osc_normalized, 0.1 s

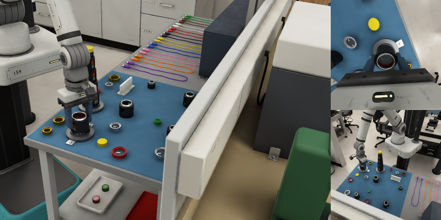R 535 -34 52, 0 0 -100, -7 -100 0, 57. Base. Camera 1400 -607 732, -56 64 -52, 72 69 6

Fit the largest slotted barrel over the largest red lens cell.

[0.000, 0.000, 0.000, 0.004, 0.000, -0.319, 0.14, 0.000, 0.000, 0.000]
